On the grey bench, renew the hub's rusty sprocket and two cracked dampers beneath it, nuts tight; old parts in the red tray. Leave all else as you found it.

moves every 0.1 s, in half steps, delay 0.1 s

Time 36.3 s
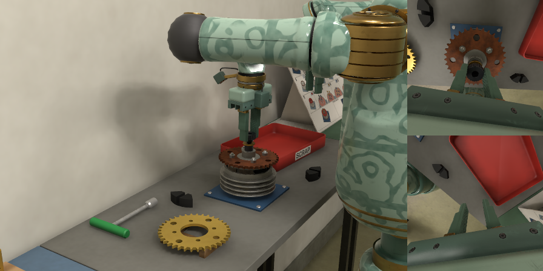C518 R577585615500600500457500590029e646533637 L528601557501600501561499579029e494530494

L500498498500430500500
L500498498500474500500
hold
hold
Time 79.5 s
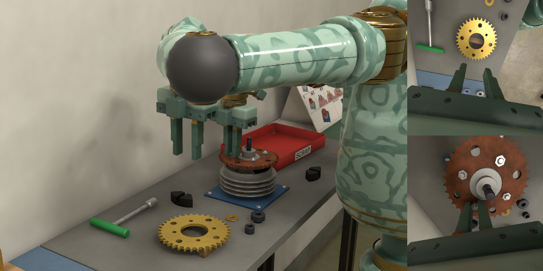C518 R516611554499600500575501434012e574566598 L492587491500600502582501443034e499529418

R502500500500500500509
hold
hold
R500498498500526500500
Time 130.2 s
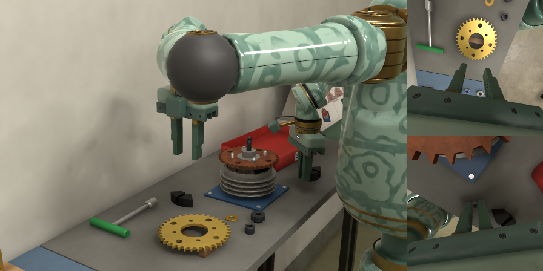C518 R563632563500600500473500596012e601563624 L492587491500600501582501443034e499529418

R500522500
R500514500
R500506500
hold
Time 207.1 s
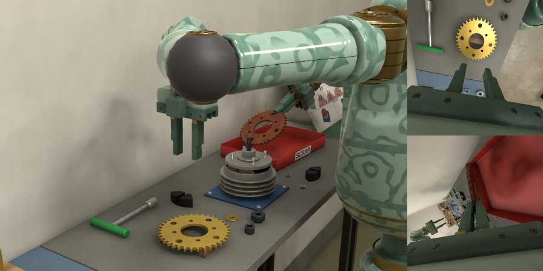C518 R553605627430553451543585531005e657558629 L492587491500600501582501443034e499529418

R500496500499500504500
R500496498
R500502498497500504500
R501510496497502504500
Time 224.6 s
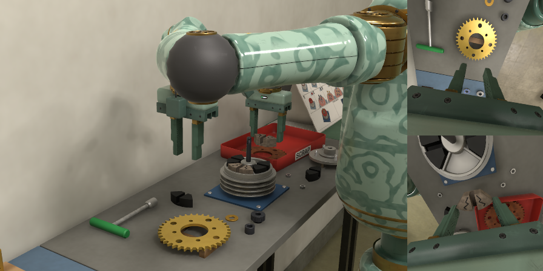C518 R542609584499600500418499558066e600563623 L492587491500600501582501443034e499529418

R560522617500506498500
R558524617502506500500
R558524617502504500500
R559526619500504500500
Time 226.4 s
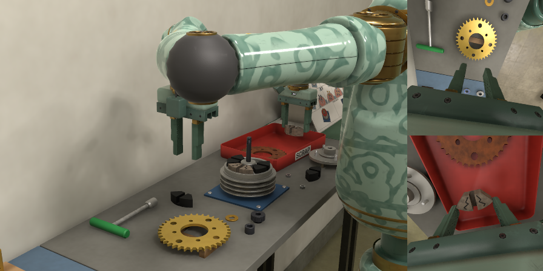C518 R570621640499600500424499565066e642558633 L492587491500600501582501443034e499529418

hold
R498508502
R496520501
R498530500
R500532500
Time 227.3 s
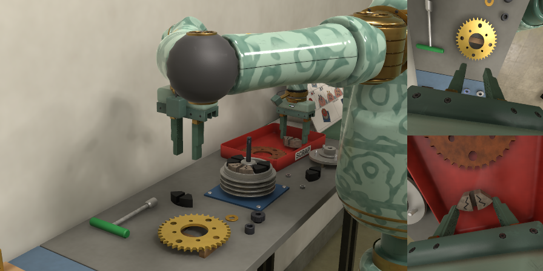C518 R569631641499600500424499565066e641562631 L492587491500600501582501443034e499529418

R502504500
hold
hold
R502502500500500498514
hold
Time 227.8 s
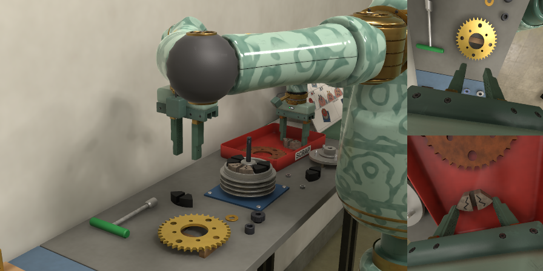C518 R569632641499600500424499565066e640563631 L492587491500600501582501443034e499529418

R500500498
hold
R500488500
R500468500
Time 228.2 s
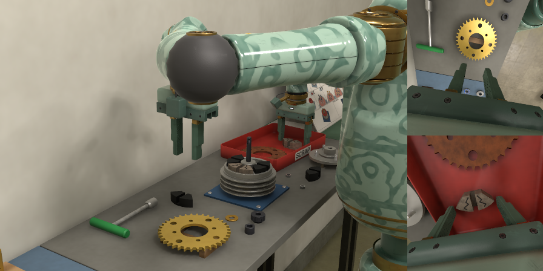C518 R569633641500600500424500565080e640563631 L492587491500600501582501443034e499529418

R500452500
R500448500
R489448478
R471446442500498500500
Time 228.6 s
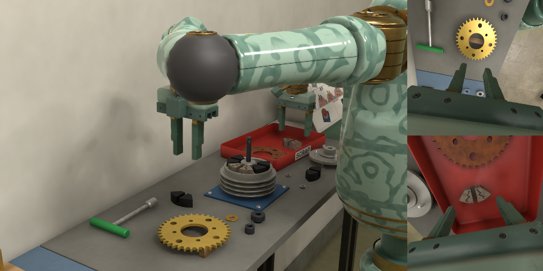C518 R569623640500600500424499565080e641559632 L492587491500600501582501443034e499529418

R454450411500496500500
R445456393500496500500
R440460385500496500500
R440464385500496500500
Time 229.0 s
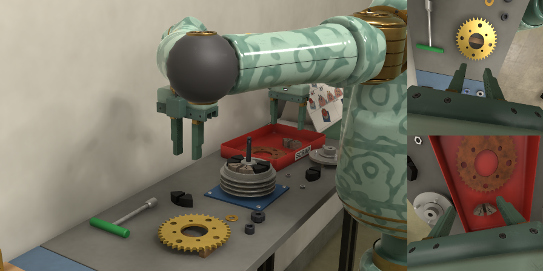C518 R559613621499600501423499563080e633559633 L492587491500600501582501443034e499529418

R440468385498496500500
R440470383498496500500
R438470382498496500500
R438472382500496500500e393496462
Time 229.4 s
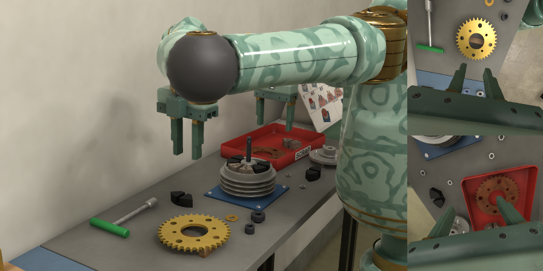C518 R546606596500600501421499561080e614559631 L492587491500600501582501443034e499529418

R440474383500496502500e395494450
R440476383498496502500e396490442
R440478383498496500500e398486432
R439480380498496500500e401486423
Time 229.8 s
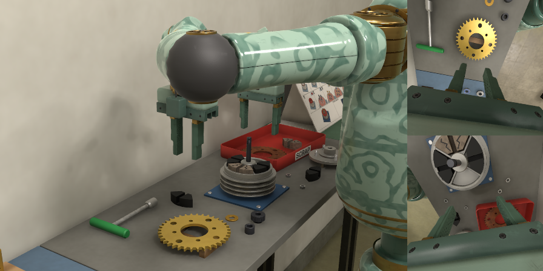C518 R533601571500600500419499559080e590557621 L492587491500600501582501443034e499529418

R442488387500496502500e414492417
R446500396500494502500
R462518425
R484536465
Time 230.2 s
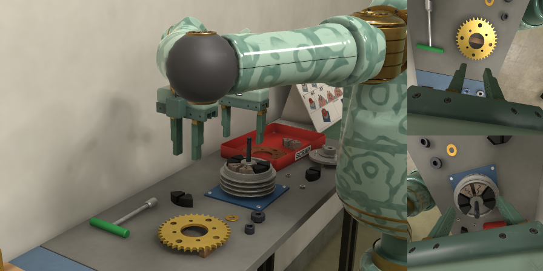C518 R521599548500600501417499555080e571555603 L492587491500600501582501443034e499529418

R497546495
R501542504
R502532502
R500520500
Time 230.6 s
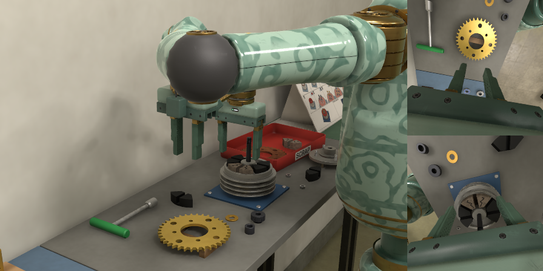C518 R520607546499600501417499555080e571560598 L492587491500600501582501443034e499529418

R500510500
hold
hold
hold
R500508500
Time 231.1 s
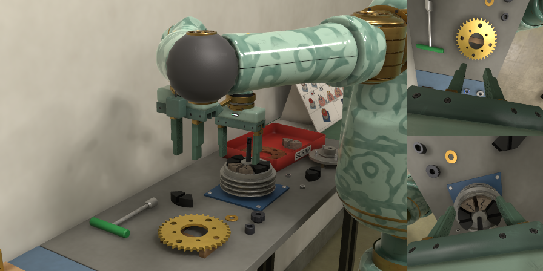C518 R520610546499600500417499555080e571562598 L492587491500600501582501443034e499529418

R502518500
R502528500e512526492
R502534500
R500528500
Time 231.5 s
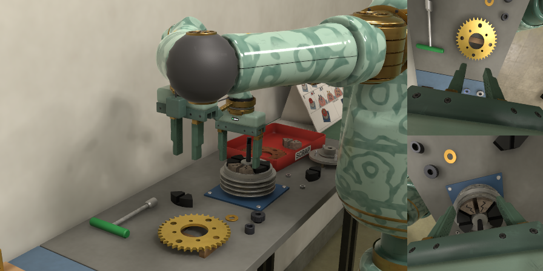C518 R520614546499600500417499555080e573565597 L492587491500600501582501443034e499529418

R500516500
hold
R502500500500500500480
hold
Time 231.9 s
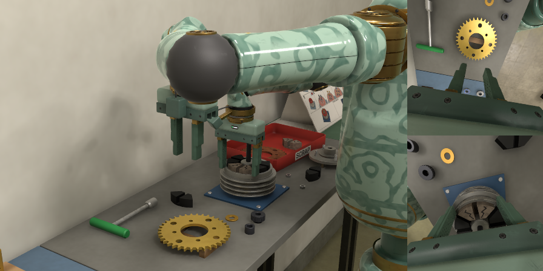C518 R520618546499600500417499555080e574568596 L492587491500600501582501443034e499529418

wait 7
R502498502
hold
hold
hold
R502488502
R502478502
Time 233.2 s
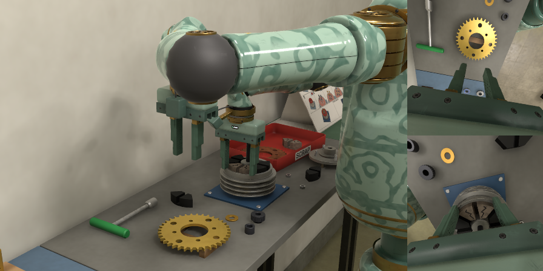C518 R520618546499600500417499555066e574568596 L492587491500600502582501443034e499529418

R500468500
R500464500
R502458500
R502460500
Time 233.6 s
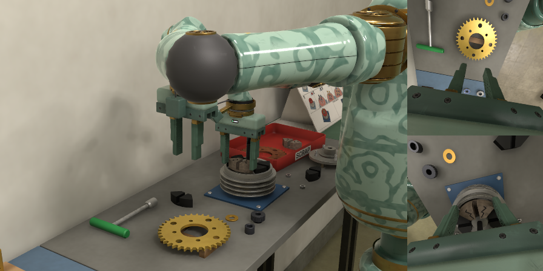C518 R520614547499600500417499555066e573565597 L492587491500600501582501443034e499529418

R505442507
R509416518498502500500
R521402542498504500500e504432549
R536408567e526436565
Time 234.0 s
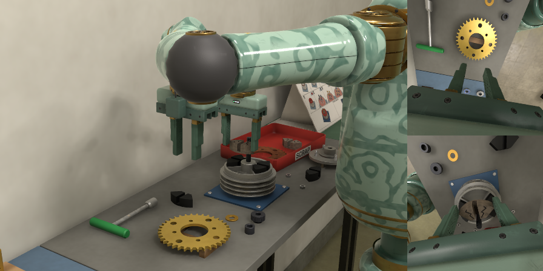C518 R521600548499600500417499556066e571555602 L492587491500600502582501443034e499529418

R548436589500502498500e550454577
R558466605500504498500e571474583
R561492611e586496579
R562508614500502498500e598510569
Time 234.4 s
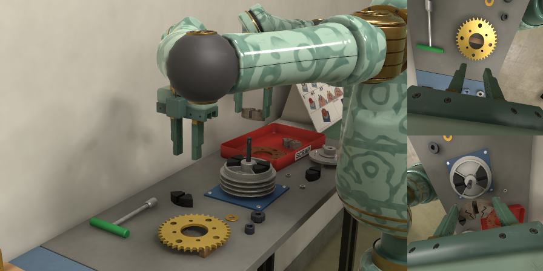C518 R530586565499600500418499558066e581546617 L492587491500600502582501443034e499529418

R563524612500504498500e604522558
R563534610e608526548
R561542609502502498500e608530536
R559544609502502498500
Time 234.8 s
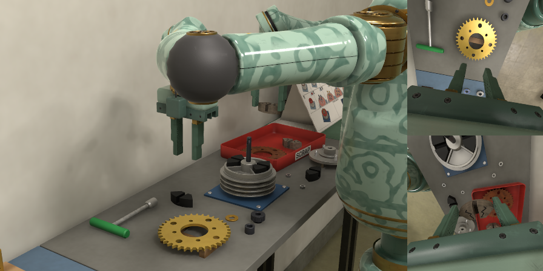C518 R543590589499600499419500559066e602550630 L492587491500600502582501443034e499529418

R557548607502504500500
R558552605
R558554603502502500500
R556554601500504498500
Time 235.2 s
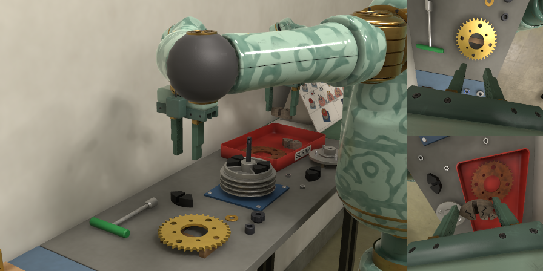C518 R555600612499600500421499561066e624555634 L492587491500600502582501443034e499529418

R554558600
R551558596502502500500
R547552585502502500500e548510492
R541546572502504500500
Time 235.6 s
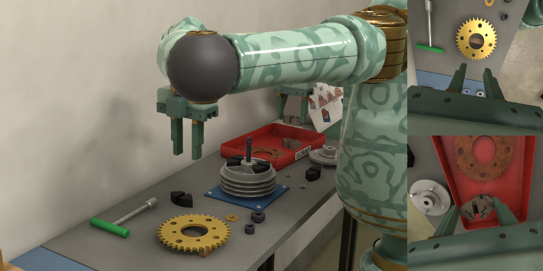C518 R566613633500600499422500562066e639557633 L492587491500600502582501443034e499529418

R530536554
R518524537
R509512518
R503502505500502500500
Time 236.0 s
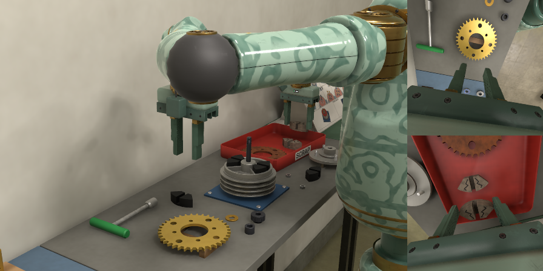C518 R573621645500600500423500564066e644558632 L492587491500600501582501443034e499529418

hold
R500498498
hold
hold
R500500498
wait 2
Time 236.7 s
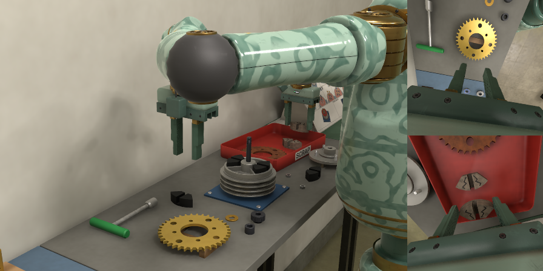C518 R573621646500600500423500564066e645558632 L492587491500600501582501443034e499529418

hold
R500508498
R502518498
R502528498
R502534500
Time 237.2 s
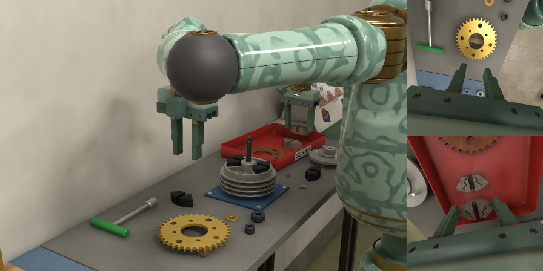C518 R573623645500600500423500564066e644559632 L492587491500600501582501443034e499529418

R500536500
R500534498
R500522500502500502500
R502512500
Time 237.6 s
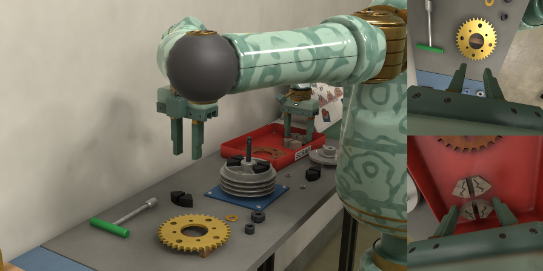C518 R573632645500600500423500564066e643562630 L492587491500600501582501443034e499529418

hold
hold
hold
R500502498500500500514
hold
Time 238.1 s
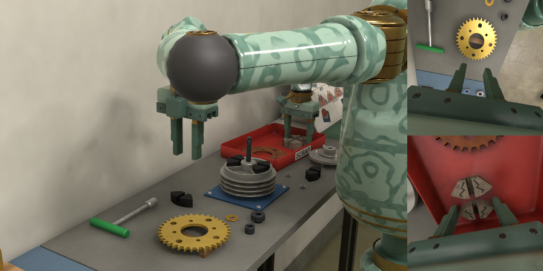C518 R573632646499600501423499564066e644563630 L492587491500600501582501443034e499529418

R500500500
hold
R500488500
R500468500
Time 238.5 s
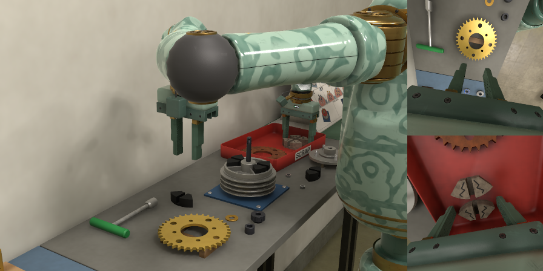C518 R573633646499600501423499564080e644563630 L492587491500600501582501443034e499529418

R500452500
R502448500
R501452480500482500500
R501456445498454498500
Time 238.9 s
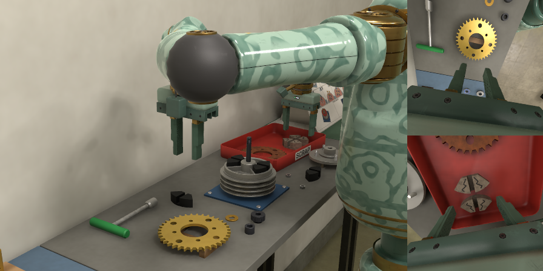C518 R573626645499600501423498564080e645559631 L492587491500600501582501443034e499529418

R502466413498434498500
R504476393500426500500
R505486385500424500500
R503492383500424500500
